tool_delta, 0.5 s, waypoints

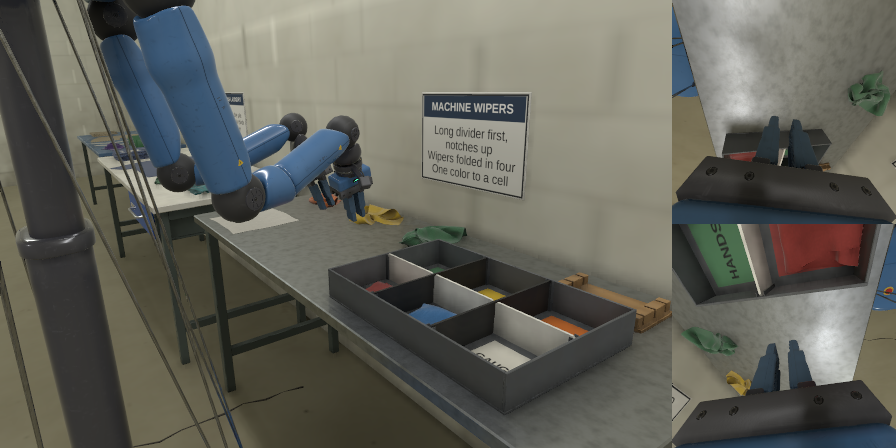R 35 329 1183, 12 94 32, -82 27 -50, 17. L -42 331 1306, 34 94 -4, 82 -28 50, 17. Base. Camera 512, -1 29 96, 100 5 0

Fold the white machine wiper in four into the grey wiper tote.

R500500500 L500500500 B533652498
